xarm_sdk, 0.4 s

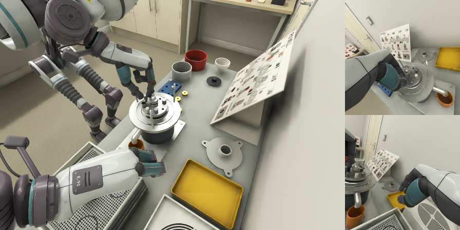R 857 -357 180, 15 46 -87, 69 58 43, 15, tips 21 40 153, 30 76 154, 6 75 154. L 711 -160 188, 18 -2 -98, -68 -73 -11, 0, tips 22 -45 153, 24 -72 154, 9 -56 79. Base. Camera 978 -442 540, -31 55 -77, 86 50 1
right.set_servo_cartesian([856.7, -357.1, 180.1, 154.0, -13.3, 136.6])
right.set_gripper_position(105)
right.move_thumb(21.4, 40.3, 153.4)
right.move_index(29.7, 75.5, 154.2)
right.move_middle(6.0, 75.3, 154.1)
left.set_servo_cartesian([710.7, -159.9, 187.5, -173.7, -8.1, -43.9])
left.set_gripper_position(0)
left.move_thumb(21.5, -44.9, 152.8)
left.move_index(24.4, -71.5, 154.5)
left.move_middle(8.8, -56.0, 78.6)
base.move(0.0, 0.0, 0.0)

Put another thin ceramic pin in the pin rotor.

right.set_servo_cartesian([856.7, -357.1, 180.0, 154.1, -13.3, 136.6])
right.move_thumb(21.6, 40.3, 153.4)
right.move_index(29.7, 75.5, 153.9)
right.move_middle(6.0, 75.6, 154.4)
left.set_servo_cartesian([710.9, -158.8, 184.7, -173.7, -8.1, -43.9])
left.move_thumb(23.4, -56.8, 148.9)
left.move_index(26.1, -60.3, 150.5)
left.move_middle(8.8, -56.0, 78.5)
base.move(0.0, -0.1, 0.0)
